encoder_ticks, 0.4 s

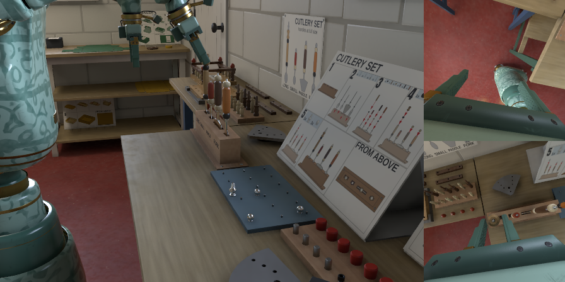R joints 119 0 -111 83 109 -82 -73, 562 46 228, 45 0 -89, 0 -100 1, 34. L joints 134 69 -128 126 -112 95 -156, 387 317 190, 0 0 -100, 0 -100 0, 110. Torso joints 305. Base. Camera 295 -1134 402, 22 92 -33, 97 -24 -1
3404,2053,787,2990,3293,1120,1219,34,3571,2834,595,3487,779,3134,272,110,305,0,0,2048

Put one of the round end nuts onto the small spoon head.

3430,2103,771,3120,3280,1125,1311,34,3571,2833,596,3487,779,3134,273,110,305,0,0,2048
